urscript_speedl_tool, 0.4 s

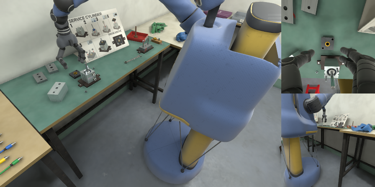R -387 518 799, 0 100 -1, 64 0 77, 79, tips 0 -54 177, 15 47 178, -15 47 178. Base. Camera 1420, 3 69 72, 100 -4 0

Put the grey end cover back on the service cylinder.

speedl(in_tool([0.027, -0.007, 0.031, 0.00, 0.01, -0.07]), a=5)
rq_move(138)
set_thumb([0.000, 0.003, -0.002])
set_index([0.000, -0.002, 0.000])
set_middle([0.000, -0.002, 0.000])
set_base([0.000, 0.000, 0.000])
